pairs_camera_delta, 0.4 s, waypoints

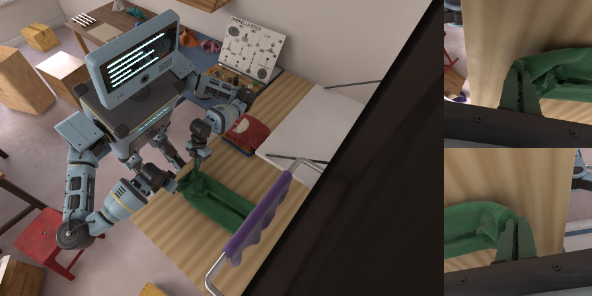R -205 172 1100, 27 35 90, -76 -49 42, 4. L -119 83 1162, -13 79 59, 79 45 -42, 4. Base. Camera 1854, -4 -58 -81

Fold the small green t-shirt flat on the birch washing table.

R: position x=+28 y=-8 z=-45 rotation rx=-2.2 ry=+2.8 rz=-1.4 grip=-3 | L: position x=+28 y=-8 z=-45 rotation rx=-2.0 ry=+1.1 rz=-3.0 grip=-3 | base forward=+0 left=+0 turn_left=+0.0
